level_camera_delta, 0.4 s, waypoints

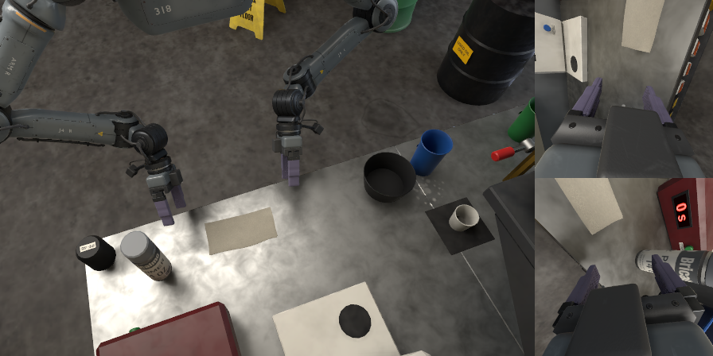R -281 924 417, 19 75 -63, -7 -63 -77, 94. L 37 915 513, 2 70 -71, -19 70 68, 74. Base. Camera 1016, -3 87 49, 100 3 0

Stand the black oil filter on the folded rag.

R413467481513523479500 L539480517500500500520 B500500500
